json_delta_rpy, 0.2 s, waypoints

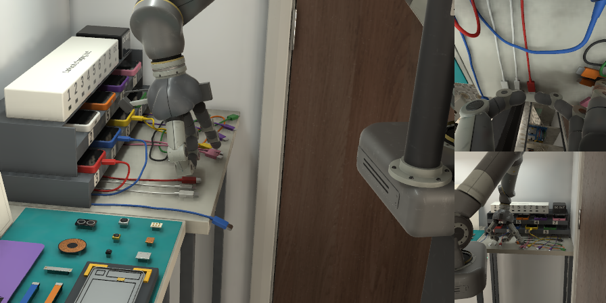R 228 456 875, -18 -20 -96, 95 -30 -12, 14, tips 0 -20 158, 30 123 159, 0 18 160, -30 125 157. Base. Camera -944 607 1415, 90 -17 -39, -17 -99 4

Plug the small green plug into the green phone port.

{"arm": {"position": {"x": -16.7, "y": -4.9, "z": -0.2}, "grip": 0.10, "thumb": {"thumb_x": 0.0, "thumb_y": -0.4, "thumb_z": -0.1}, "index": {"index_x": 0.0, "index_y": 2.6, "index_z": -2.5}, "middle": {"middle_x": 0.0, "middle_y": 0.4, "middle_z": -0.2}, "ring": {"ring_x": 0.0, "ring_y": 0.4, "ring_z": -0.3}}}
